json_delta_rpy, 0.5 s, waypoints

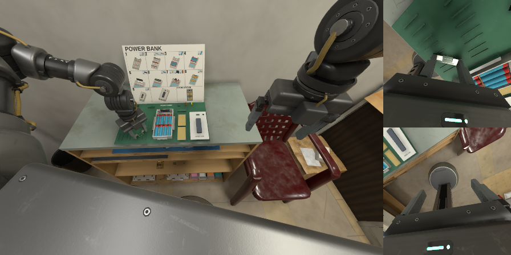R 337 -146 1171, 0 0 -100, 0 -100 0, 110. L 400 334 909, 0 0 -100, 84 -55 0, 49. Base. Camera 121 15 1429, 57 12 -81, 21 -98 0

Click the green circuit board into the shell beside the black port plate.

{"right": {"position": {"x": 0.0, "y": -0.2, "z": 0.0}}, "left": {"position": {"x": 8.8, "y": -4.5, "z": 17.5}, "rotation": {"roll": 0.0, "pitch": 0.0, "yaw": -2.5}, "grip": 0.37}}
